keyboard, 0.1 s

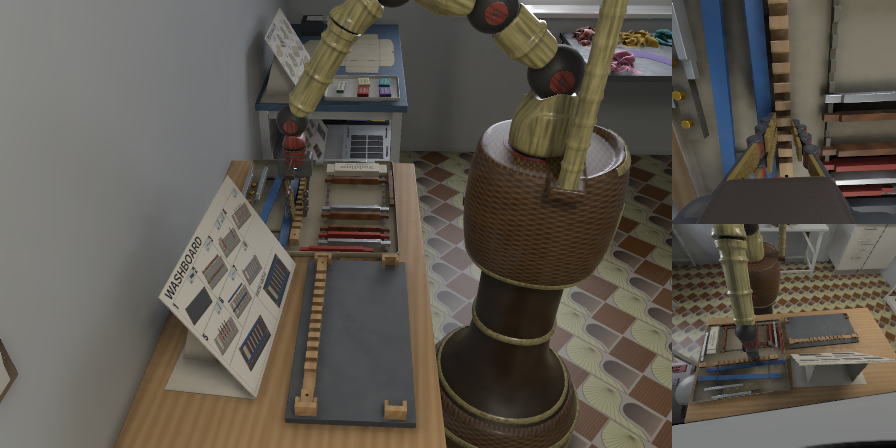R -118 910 1327, 0 100 0, 100 0 -5, 23. Base. Camera 950, -1 59 81, 100 1 0

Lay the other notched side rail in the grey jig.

> r12 x13
